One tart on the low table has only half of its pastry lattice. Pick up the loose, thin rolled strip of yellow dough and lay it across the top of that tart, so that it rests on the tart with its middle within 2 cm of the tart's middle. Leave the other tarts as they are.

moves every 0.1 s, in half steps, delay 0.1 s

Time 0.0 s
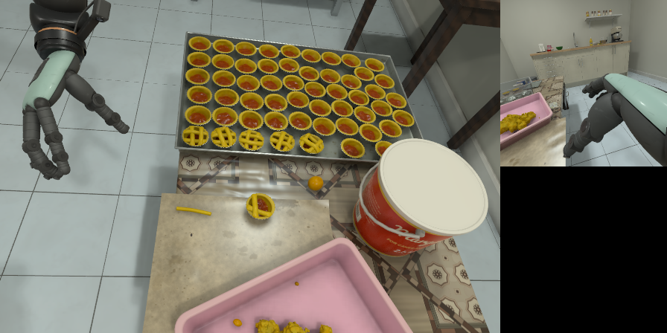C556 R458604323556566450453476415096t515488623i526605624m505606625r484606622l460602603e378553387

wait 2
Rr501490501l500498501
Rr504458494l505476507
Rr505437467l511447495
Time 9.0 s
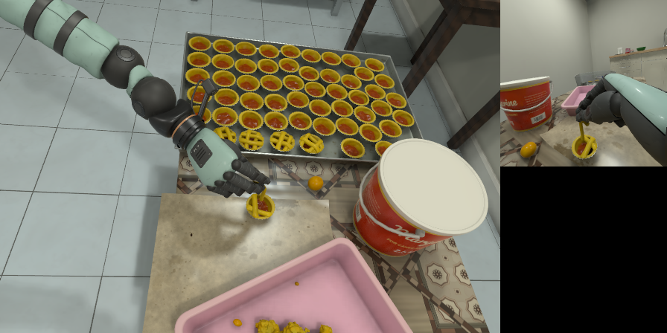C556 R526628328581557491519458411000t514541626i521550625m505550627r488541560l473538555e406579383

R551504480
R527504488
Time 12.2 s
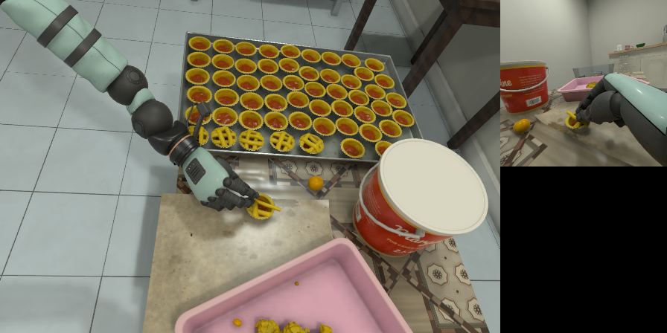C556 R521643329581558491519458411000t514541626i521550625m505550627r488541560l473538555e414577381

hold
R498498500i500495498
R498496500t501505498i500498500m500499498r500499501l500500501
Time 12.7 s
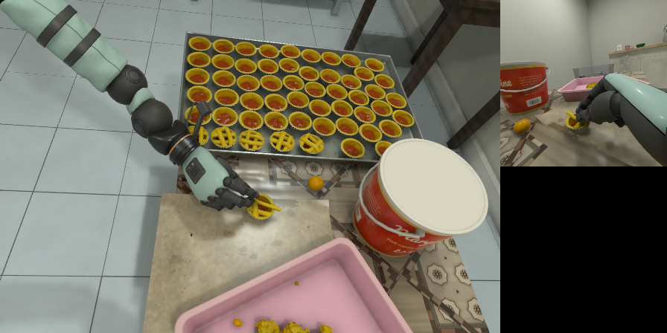C556 R521643329581558491519458411000t514541626i521551626m505550627r488541561l473538555e413577381

R484468505t500491499i501506499m500511499
R470456508i501506499m500507499r500500502l500500502
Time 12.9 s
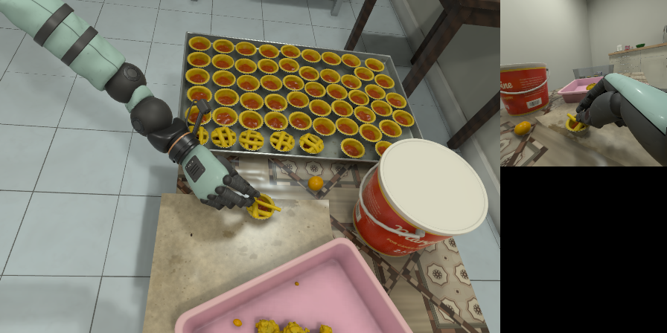C556 R521641329581558491519458411001t515539625i521555626m505555626r489540564l473538558e411578382

R453444513m500502500
R441434518
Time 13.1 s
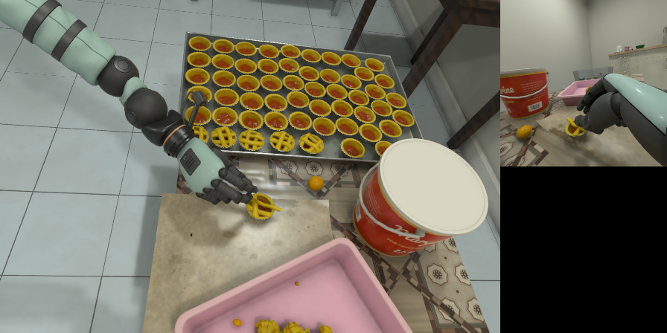C556 R518636330581558491519458411012t515533625i521559625m505561625r489540565l473537559e404580384

R431436521
R431442521
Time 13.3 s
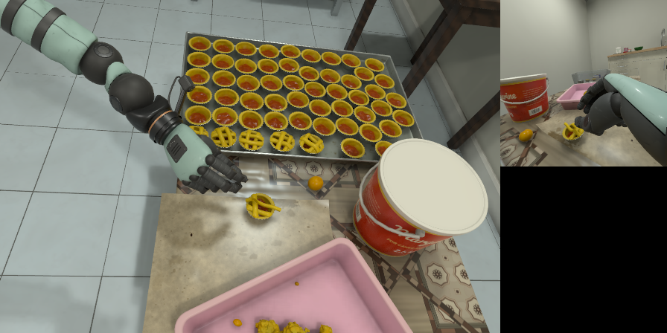C556 R511629332581558491520459411014t515532624i522561625m505562625r489540566l473538560e393581387

R443456518
R459470513
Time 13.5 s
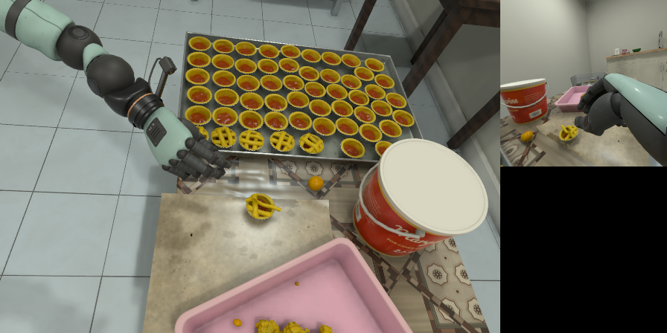C556 R503622335581558491519459411014t515532624i522561625m505561625r489540566l473538560e382581389

R480484507
R494496502
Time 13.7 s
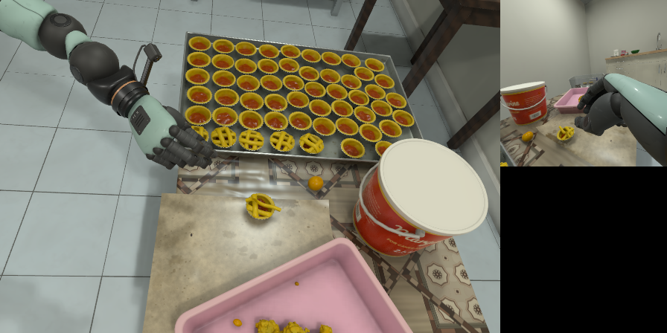C556 R498619336581558491519458411014t515532624i522561625m505561625r489540566l473538560e376580391

hold
hold
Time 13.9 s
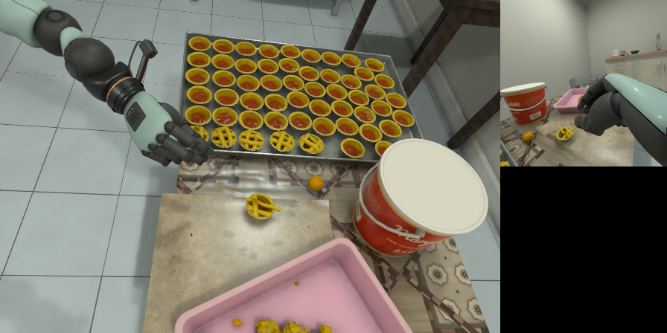C556 R497618337581558491519458411014t515532624i522561625m505561625r489540566l473538560e375580391

hold
hold
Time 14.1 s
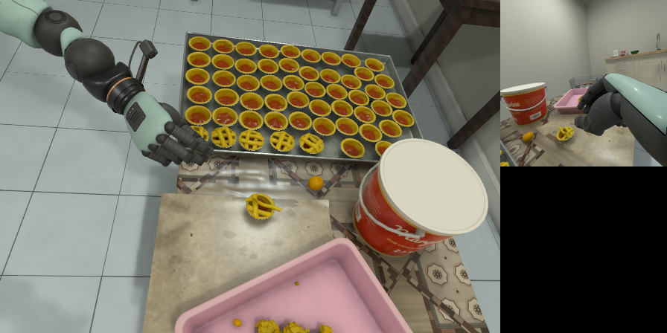C556 R497618337581558491519458411014t515532624i522561625m505561625r489540566l473538560e375580391

hold
hold
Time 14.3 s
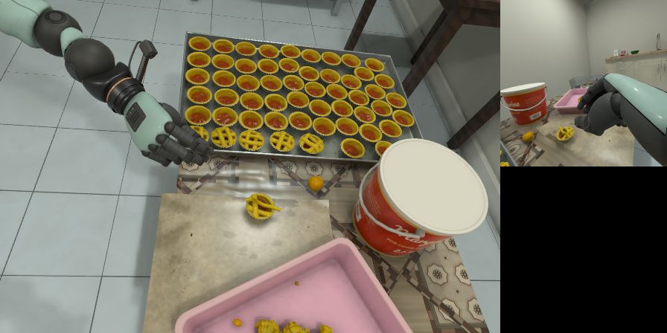C556 R497618337581558491519458411014t515532624i522561625m505561625r489540566l473538560e375580391

hold
hold
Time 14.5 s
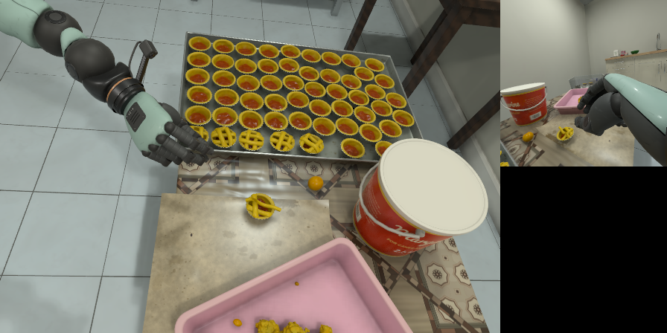C556 R497618337581558491519458411014t515532624i522561625m505561625r489540566l473538560e375580391

hold
hold
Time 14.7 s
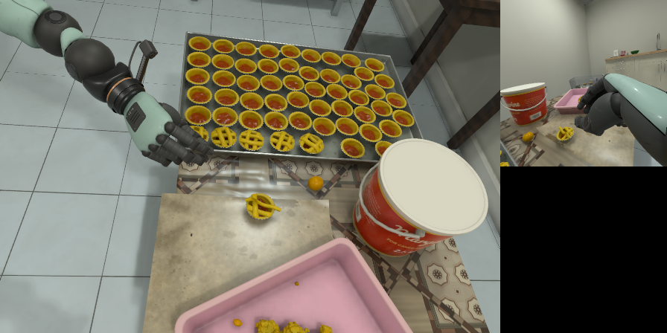C556 R497618337581558491519458411014t515532624i522561625m505561625r489540566l473538560e375580391

done
